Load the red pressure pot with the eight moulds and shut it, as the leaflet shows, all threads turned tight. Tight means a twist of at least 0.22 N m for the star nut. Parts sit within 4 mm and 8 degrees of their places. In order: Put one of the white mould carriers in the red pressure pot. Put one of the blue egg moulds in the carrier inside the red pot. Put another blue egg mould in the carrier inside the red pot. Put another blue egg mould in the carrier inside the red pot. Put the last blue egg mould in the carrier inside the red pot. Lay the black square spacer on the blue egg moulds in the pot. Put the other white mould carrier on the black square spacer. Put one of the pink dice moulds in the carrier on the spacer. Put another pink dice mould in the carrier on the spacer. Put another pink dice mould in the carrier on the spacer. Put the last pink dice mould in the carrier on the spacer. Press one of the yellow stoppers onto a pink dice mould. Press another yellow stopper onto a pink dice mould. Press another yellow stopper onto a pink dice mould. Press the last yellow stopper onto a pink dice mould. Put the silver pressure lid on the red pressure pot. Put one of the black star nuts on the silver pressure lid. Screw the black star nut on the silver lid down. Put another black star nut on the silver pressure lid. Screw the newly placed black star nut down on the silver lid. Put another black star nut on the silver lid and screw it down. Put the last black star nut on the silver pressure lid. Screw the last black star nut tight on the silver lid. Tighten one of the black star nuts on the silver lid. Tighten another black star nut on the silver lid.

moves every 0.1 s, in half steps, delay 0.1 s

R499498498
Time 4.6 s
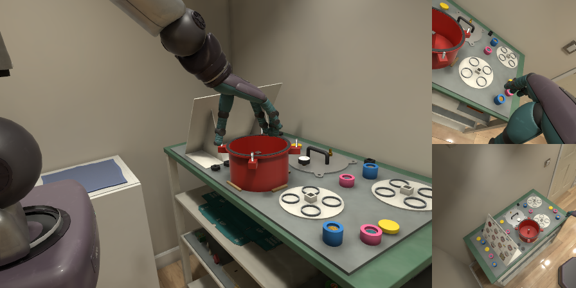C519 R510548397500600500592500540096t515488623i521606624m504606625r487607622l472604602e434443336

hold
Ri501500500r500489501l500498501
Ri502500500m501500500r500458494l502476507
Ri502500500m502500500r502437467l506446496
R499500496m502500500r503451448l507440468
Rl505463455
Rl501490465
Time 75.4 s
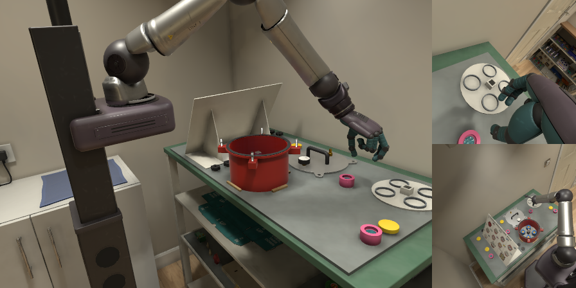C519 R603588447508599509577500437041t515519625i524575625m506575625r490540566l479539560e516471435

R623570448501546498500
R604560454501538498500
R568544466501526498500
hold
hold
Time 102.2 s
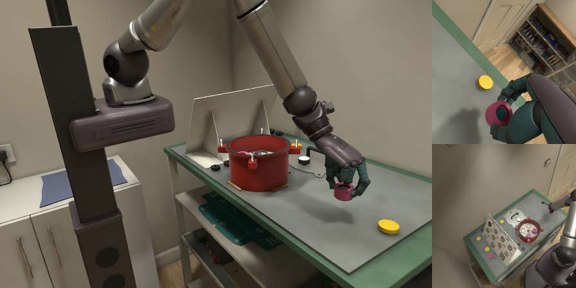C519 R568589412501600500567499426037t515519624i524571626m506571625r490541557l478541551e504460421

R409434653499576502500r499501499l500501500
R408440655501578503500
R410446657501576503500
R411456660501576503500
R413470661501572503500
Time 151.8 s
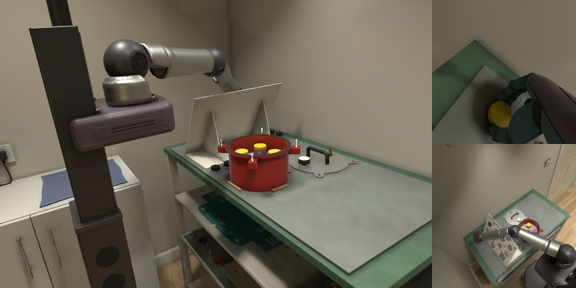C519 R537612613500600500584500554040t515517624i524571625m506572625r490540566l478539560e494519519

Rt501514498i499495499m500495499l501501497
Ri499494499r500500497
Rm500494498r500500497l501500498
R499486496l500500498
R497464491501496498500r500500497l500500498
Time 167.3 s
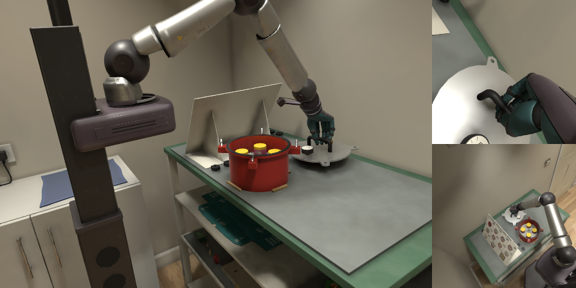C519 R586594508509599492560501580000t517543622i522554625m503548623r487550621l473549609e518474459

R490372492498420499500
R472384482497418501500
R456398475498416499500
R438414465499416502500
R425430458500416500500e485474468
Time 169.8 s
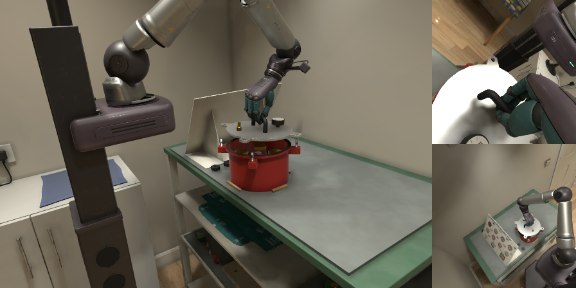C519 R529565482494599511417501445000t517542622i521554625m505548624r488550621l473549608e509458443

hold
hold
hold
hold
R499496497500496500500e505506497
R501500498501492498500e509514492
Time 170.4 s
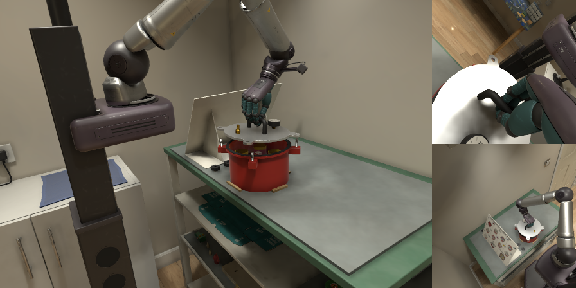C519 R528565481493599510424501435000t517542622i521553625m505548624r489550621l473549608e510461440

R503502499501490498500e512520489
R503504499501490498500
R500502500500492500500e513524487
R498500499e511524485
R498502499e512526483
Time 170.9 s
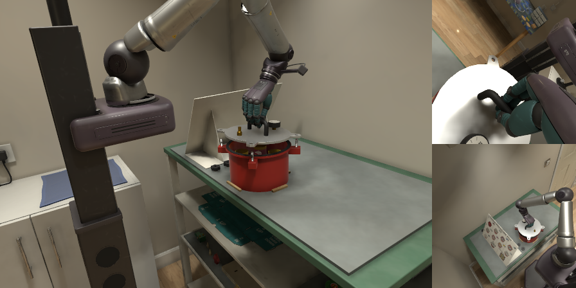C519 R529567481493599509428501431000t517542622i521553625m505548624r489550621l473549608e512464438

R499506497e511524487
R499512497
R498516499
R498516499t500532482m499496498l503498499
R498516499
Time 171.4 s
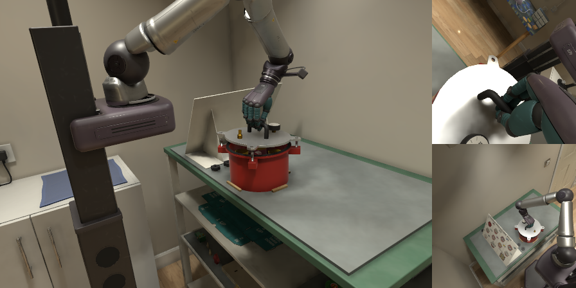C519 R529570481492599509428501430000t517542622i521553625m505548624r489550621l473549608e515469435

R494514498501500496500
R494514498503500492500
R492514497506500489500
R491516497506500487500
R492510497
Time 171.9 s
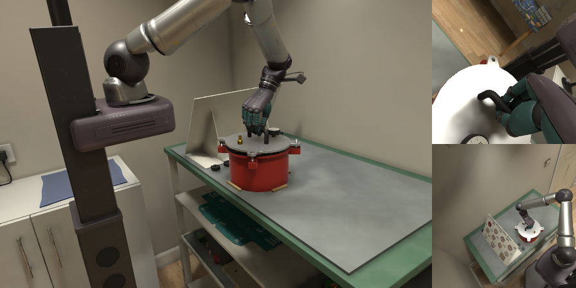C519 R528575481496599511428505430000t516542622i521553625m504548624r489550621l473549608e515469435

R494504498
R496500499501500498500
hold
hold
R498506499500498500500t499525488i498483492r500495497l501499499
R498508499t499509497i499494498m500499500r500498499l501500500
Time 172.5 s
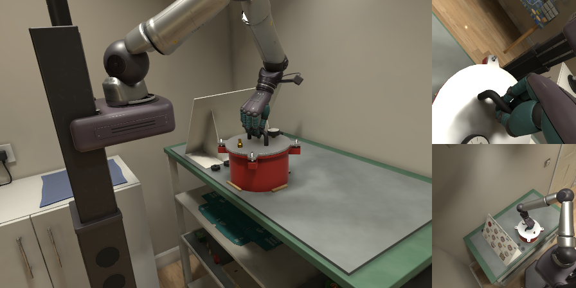C519 R528576481500599512429508430000t516542622i521552624m504547624r489549621l473549608e514469434

R498510499t500499500i500501500m500501500r500502500l500501500
Rt500496500i500503500m500504500r500505501l500503500
Rt500494500i500505500m500506500r500507501l500504500
Rt500482501i500517500m499519501r500520501l499520501
R498496499t499482502i500518501m500523502l500524501
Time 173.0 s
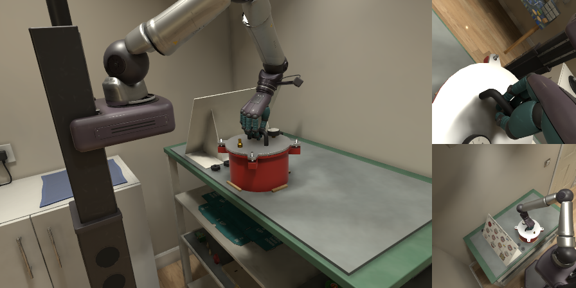C519 R528577481499599512429508430002t516537622i522557624m504552624r488554621l473553608e515470434

R498490499498500499500t499486502r500512500l500519500
R496474499496508499500t499493501i499506501m501509501r499508500l500509500
R496458499495518496500
R495448503493532496500
R495444509490544492500t500499500r500502500l500501500
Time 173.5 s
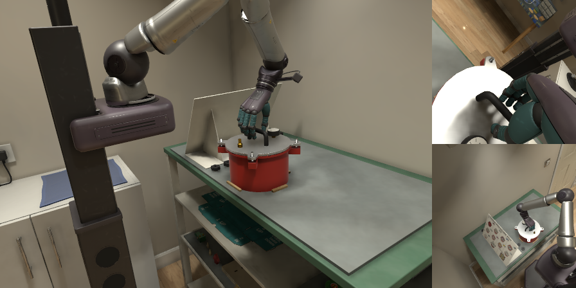C519 R528573481501599510426508434039t515520624i521574626m504574626r488574621l472576609e514468435

R495450515487554494500r500501500
R497456522485560493500
R497466528485564495500
R499472534482566496500
R502478539482566498500e506502521
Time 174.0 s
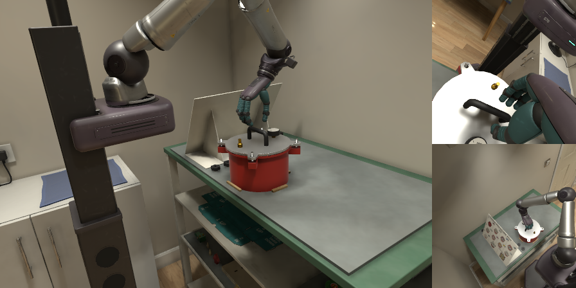C519 R528564485508600497405507470039t515520624i521574626m504574626r488575621l472577609e510461437

R505482542481566500500
R509488543483564501500
R512492546482564503500
R516496547484564503500
R520498549484566505500
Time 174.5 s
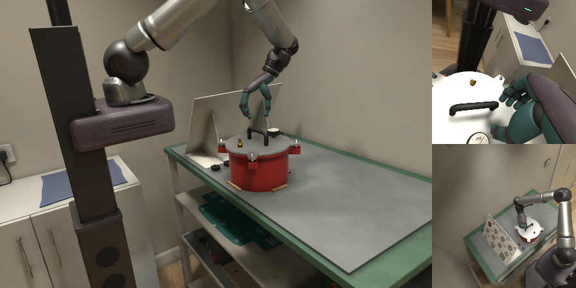C519 R529562492503599483401505510039t515520624i521574626m504574626r488575621l472577609e512463441

R523500550485566508500
R525502551485566508500
R529504552486564510500
R533504553486564510500
R537508554487564513500
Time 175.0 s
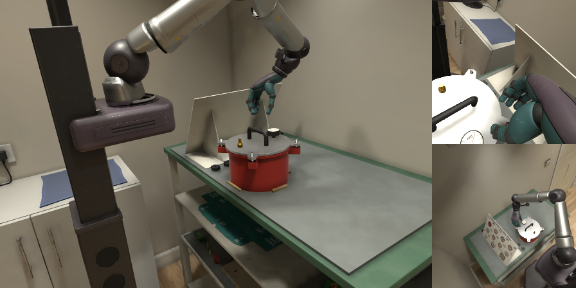C519 R534562504486595474417503556039t515520624i521574626m504574626r488575621l472577609e516469448

R540508556489566513500
R542510556491566514500
R547510556491566514500
R550512559493564515500
R554514558494564517500
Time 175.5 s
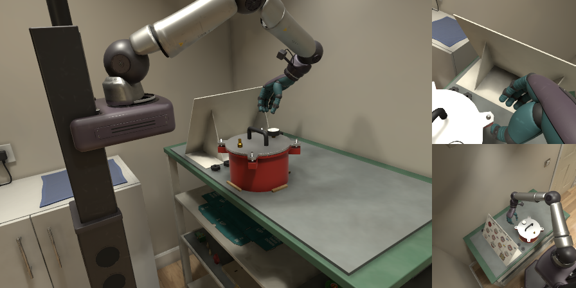C519 R542564514467592477446502584039t515520624i521574626m504574626r488575621l472577609e519475451

R558514561496566518500
R559514562499566516500
R561516563499566516500
R564518561501566517500
R566518562503566518500
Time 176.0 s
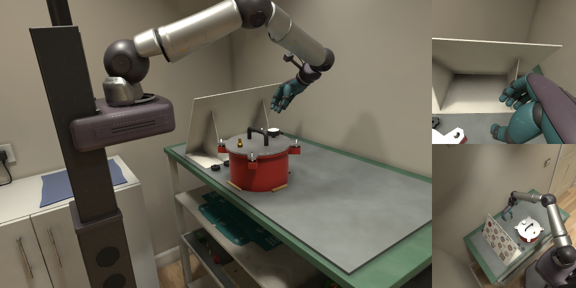C519 R554567529448585496493500600039t515520624i521574626m504574626r488575621l472577609e523486455

R568518563505566516500
R567518565507564517500
R566520562508564515500
R564520561509566516500
R563520559510566514500
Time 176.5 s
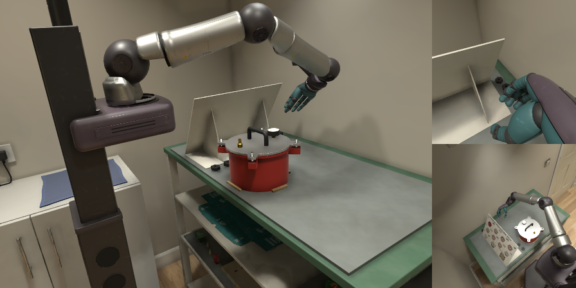C519 R567570541442579521533498595039t515520624i521574626m504574626r488575621l472577609e525493457

R559518556511566512500
R552518551511564512500
R545514542511556510500
R537512535510548508500
R524508523507532504500
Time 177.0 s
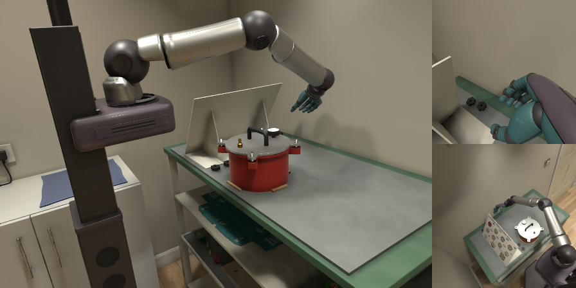C519 R578574553451571550569497572039t515520624i521574626m504574626r488575621l472577609e525497457

hold
R503500503
hold
hold
hold
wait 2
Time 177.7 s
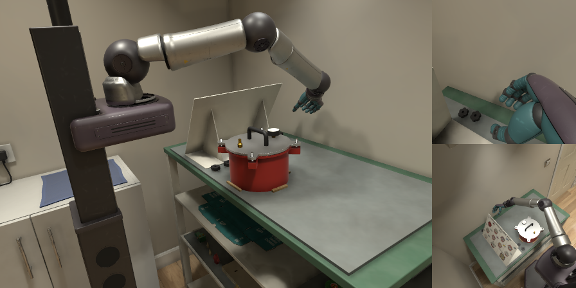C519 R581575556456569557577497564039t515520624i521574626m504574626r488575621l472577609e525498457

R498496499
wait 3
Ri500501500
Rt500496501i500505501m500496498r500499500
Rt500487501i498515501m500482487r500488495l501494499
Rt500477500i496524499m501473469r501473479l505475491
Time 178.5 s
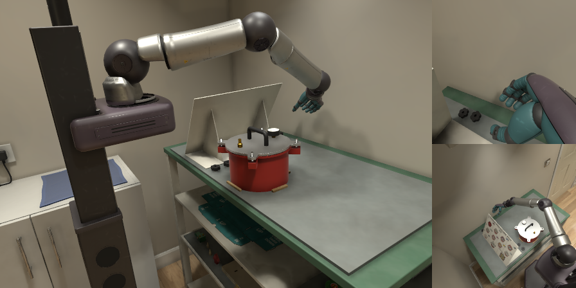C519 R581574556456570556576497564044t515515625i520581627m504566621r487571620l472575609e525498457

Rt500474498i495524497m502478460r502467455l507462469
Rt500481498i496516497m502489468r502481457l505472458
Ri498507498m501497484r501494473l502489466
Rm500498493l500500482
Rm500500495
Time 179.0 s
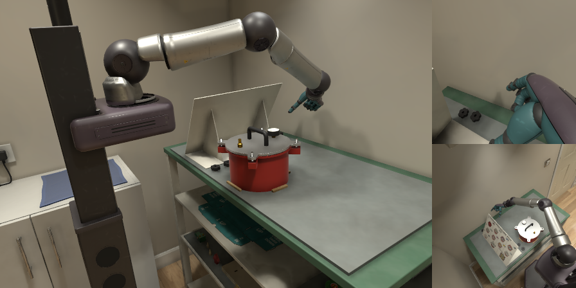C519 R581574556456570556576497564071t515489623i515605624m506544579r490540571l479538565e525498457

Rr500500498l500501497
R499500497r500500498l500500498
R499510497r500500498e501518498
R497526497r500500498e501534498
R496544499e500552500
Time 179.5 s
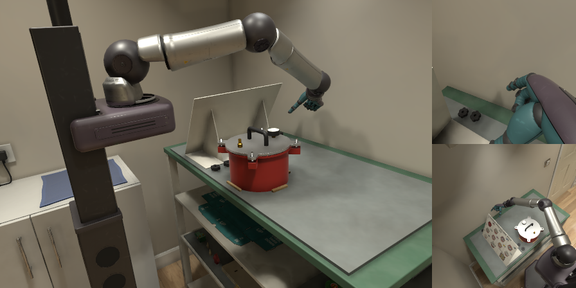C519 R581576555456570556576497564071t515488623i515605624m506544574r490540568l478539560e526500456

R498560499r500500498e501564503
R498564499r500501499e501568504
R498566499e501568504
R498562499e501566504
R498560499e499564502
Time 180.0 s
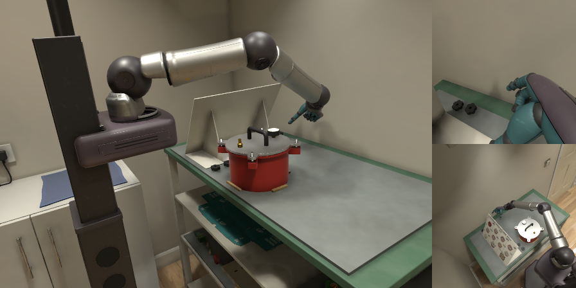C519 R581587556456570556576497564071t515488623i515605624m506544574r490540566l478539560e526510456

R498556499e499560502
R496554499e499558502
R497552497e499556502
R496544499e499550502
R498528499
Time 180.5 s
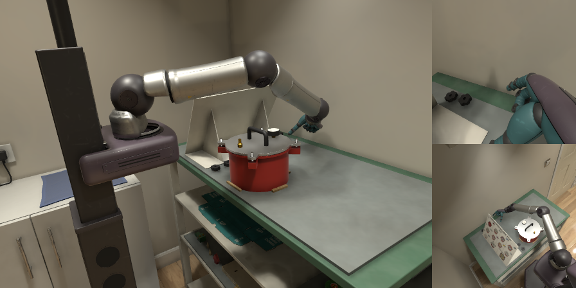C519 R581599556456570556576497564071t515488623i515605624m506544574r490540566l478539560e526522456

hold
hold
hold
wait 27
R494502511t500510502i500490502
R487506525t500517502i500482502
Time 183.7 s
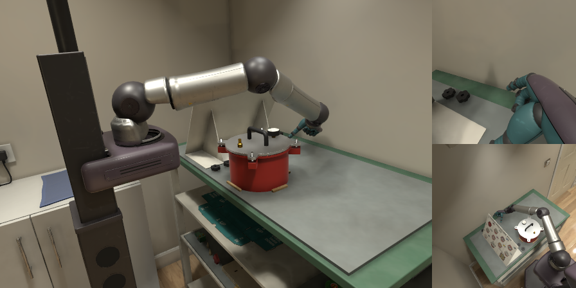C519 R581602556456570556576497564071t515488623i515605624m506544574r490540566l478539560e526526456

R484510537t500516501i500484501
R482512542t500511500i500489500
R481514544t500511500i500489500
R481514544t500507500i500494500r500500499
R480512546t501521498i501481498m500500497r500500497l501501498
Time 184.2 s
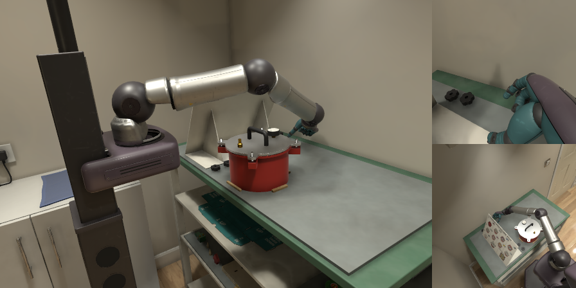C519 R578604562456570556576497564040t515509625i515583626m506544574r490540566l478539560e525527461

R480512546t500503500i500497500m500499500r500499500l501500500
R481512544t500502500i500496500m500500501r500500501
R481512544t500494500i500506500l500500501
R481512544t500497500i500504500
R481512544
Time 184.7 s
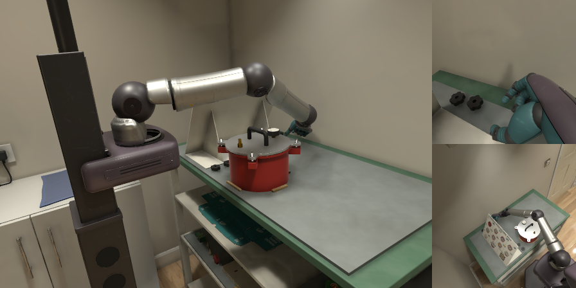C519 R575607572455569556576497564027t515517624i515575625m506544574r490540566l479539560e525531469

R481512544
R481512544
R482512542
R483512539
R487506525
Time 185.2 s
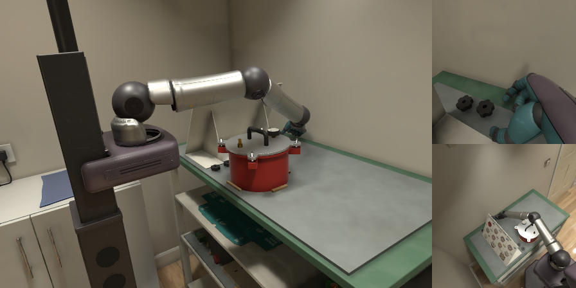C519 R572609581455570556576497564030t515516624i515578625m506544575r490540566l479539560e523533474

hold
R497500503
hold
hold
hold
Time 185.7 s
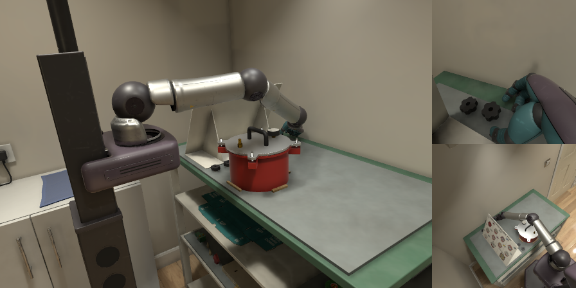C519 R570611584456570556576497564030t515516624i515578625m506544575r490540566l479539560e523535477

R493502508
R487504519
R483508526
R485508525
hold
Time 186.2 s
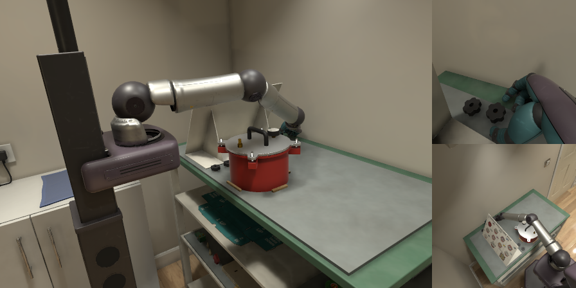C519 R569612587456570556576497564030t515516624i515578625m506544575r490540566l479539560e522536479

R494500506
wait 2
R498498499
hold
Rt500506500i500495500
hold
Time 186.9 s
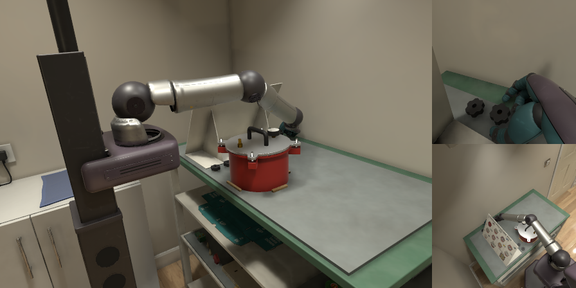C519 R568612589456570556576497564028t515517624i515577625m506544575r490540566l479539560e521537481

Rt500506500i500495500
Rt500504500i500495500
Rt500504500
Rt500504500i500495500
Rt500504499i500496499
Rt501512497i501488497m500500497r500500497l500500498
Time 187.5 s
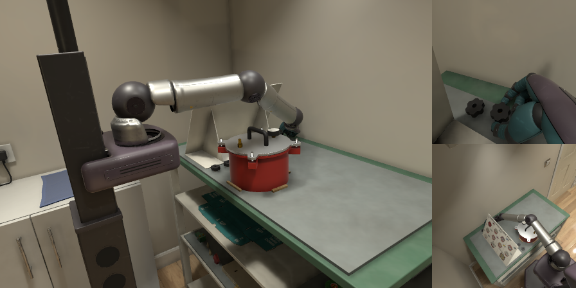C519 R568612589456570556576497564019t515523625i515571626m506544575r490540566l479539560e521537481

Rt501520494i502481494l501500497
Rt502521494i503480494m500500497r500500497
Rt502521494i503479494m500500497r500500497l501501497
Rm500500497r500500497
Rm500500497r500500497l500500498
Rm500500497r500500497l500500498
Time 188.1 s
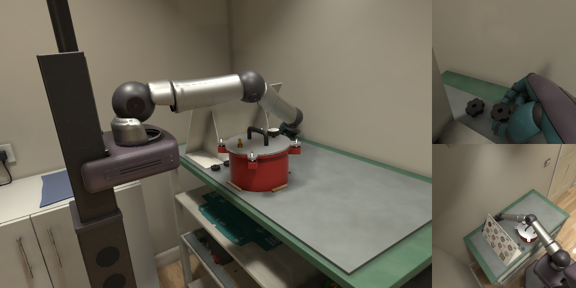C519 R568612589456570556576497564017t515525624i515569625m506544569r490540561l479540555e521537481

hold
Rm500500497r500501497l500501498
R500496494
R509488478m500500497l500501498
R523478457
R534472435m500501498r500501499l500501499
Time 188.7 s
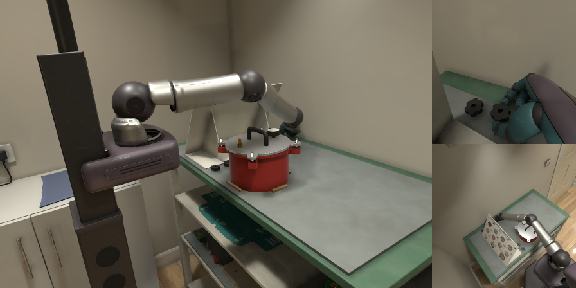C519 R569612588456570556576497564017t515525624i515569625m506544564r490541557l478541552e522536480

R543472422
R545472416
R544472413r499501499
R530468411
R515464406
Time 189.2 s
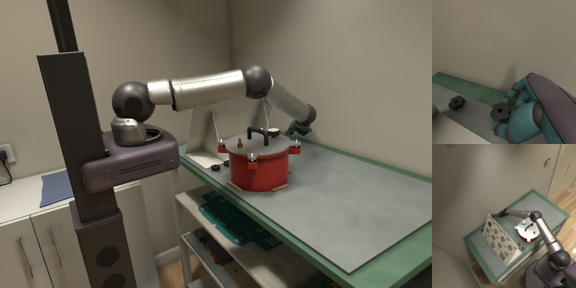C519 R578606571456570557577497564017t515525624i515569625m506545563r490542556l478542551e525531468

R500456392
R491450375
R489444355
R489438343
R487436336
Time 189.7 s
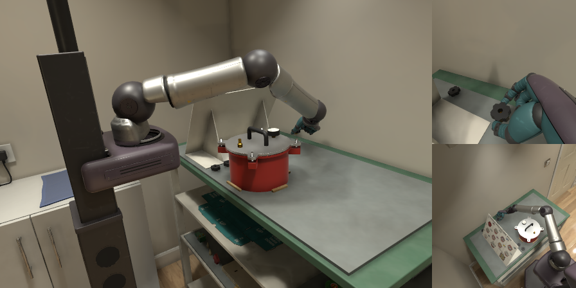C519 R577597549456570557577496564017t515525624i515569625m506545563r490542556l478542551e525521451

R486434333
R485436331
R483436330
R481436329
R479438329
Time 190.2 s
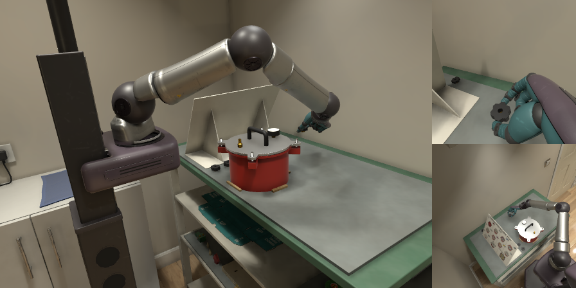C519 R575585516456570557577496564017t515525624i515569625m506545563r490542556l478542551e517507426

R476442332
R473448335
R469456346
R463468359
R455484382
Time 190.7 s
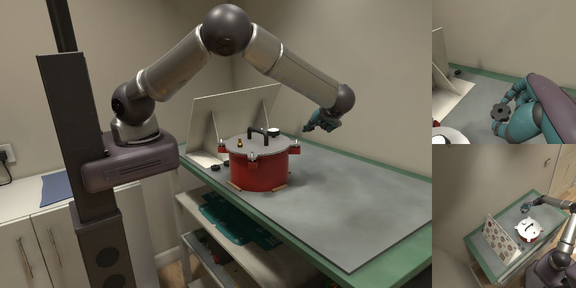C519 R570574483456570557577496564017t515525624i515569625m506545563r490542556l478542551e504497408

R451498406
R461502439
hold
hold
hold
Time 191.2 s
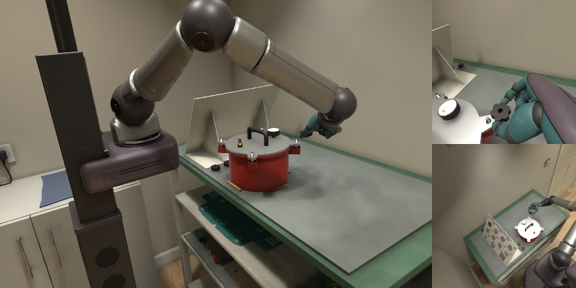C519 R564574467456569557577496564017t515525624i515569625m506545563r490542556l478542551e495494400

hold
R484500511
R472500520
R463500528
R463502528
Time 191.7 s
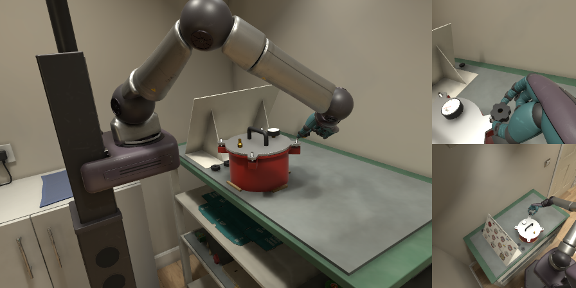C519 R561574469455569557576497564017t515525624i515569625m506545563r490542556l478542551e494493400

R474506521
R484508511
R492512506
R495514503
R496516501
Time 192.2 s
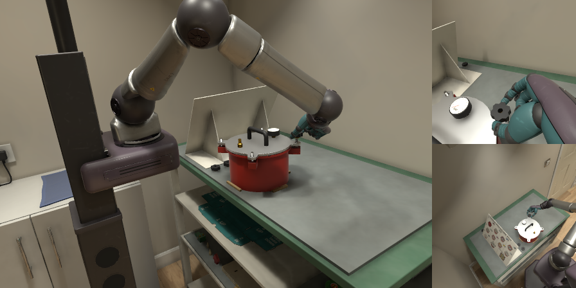C519 R558576472456569557577497564017t515525624i515569625m506545563r490542556l478542551e493492399

R497516501
R498512499
R498508499
hold
hold
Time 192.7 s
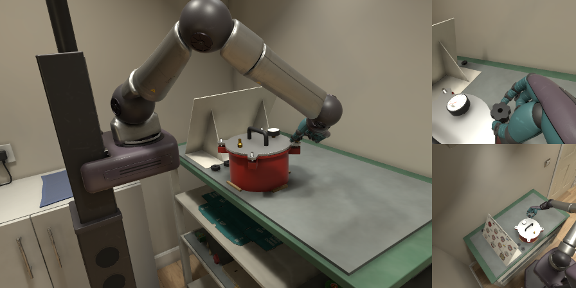C519 R558578472455569557576496564017t515525624i515570625m506545563r490542556l478542551e494494399

R498500499500498500500t501515496i502484496
R497500501498498499500t500505499i500494499
R496498501492498493500t500499500i500501500
R495496503484502486500t500497500i500503500
R494494504473502478500t500496500i500504500
R494492506465502473500i500503500
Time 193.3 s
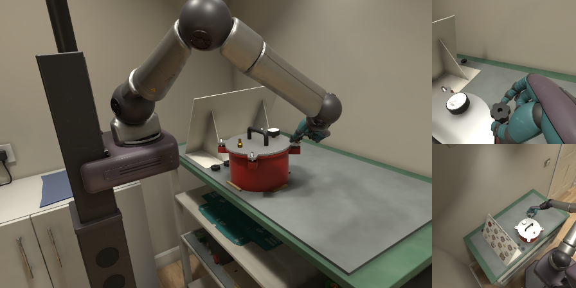C519 R558578472457572554576497565020t516523624i515572625m506545563r490542556l478542551e494492400

R493492508460502470500t500497500m500499502r500499502l500499501
R491492509454502466500m500499506r500499504l501498503
R491492509453500463500r500498507l501498506
R492492512453500463500m500500506l500500504
R492492510455500464500m500500506r500500504l500500502
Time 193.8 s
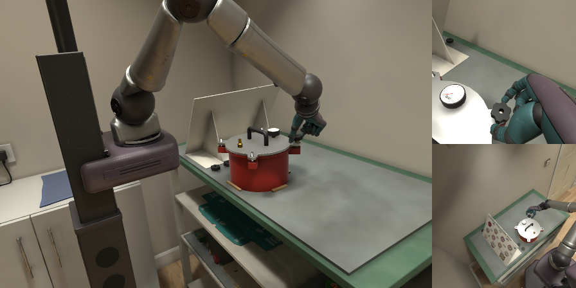C519 R557578473475591532576499565025t516519624i515575625m506544567r490541560l478540554e488478408

R492494510458500467500r500500502l500500502
R493496508463500471500m500500503r500500502
R494496506468500475500r500500502
R494496504478500482500r500500502l501500501
hold
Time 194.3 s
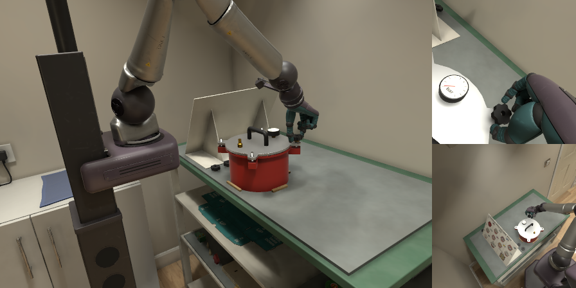C519 R557578474496600505576500565025t516519624i515575625m506544574r490540565l478540558e482466423

R498498499
Rl500499501
hold
hold
R504500501t500503500i500497500
R508500507t500508499i501492499m500500498r500500498l501500499
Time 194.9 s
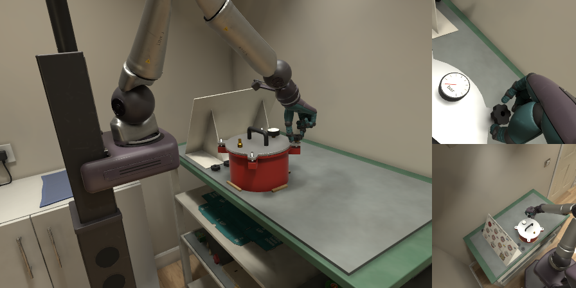C519 R557577474500600500576500565025t516519624i515575625m506544574r490540566l478539559e481464426

R504500518t500503500i500497500m499500500r500500499l501500500
R499500535t499500500i499502500m500500501r500500501
R509500554t499502500r500500501
R528500562t501505500
R554500539t502510500i500501500
